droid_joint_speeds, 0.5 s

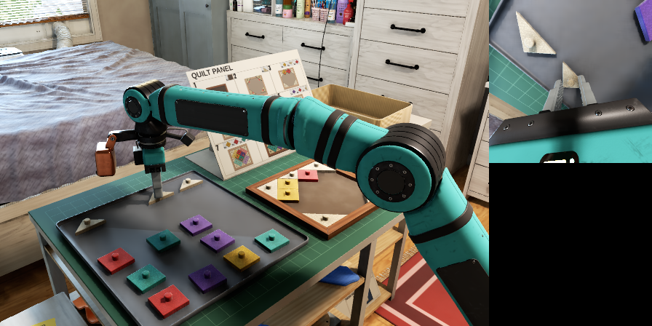R joints -20 35 58 0 87 -45, 934 326 889, 0 0 -100, -91 41 0, 30. Camera 92 699 1411, 71 -54 -45, -61 -79 -1

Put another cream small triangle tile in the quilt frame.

[0.00, 0.00, -0.01, 0.00, 0.01, 0.00, 0.91]
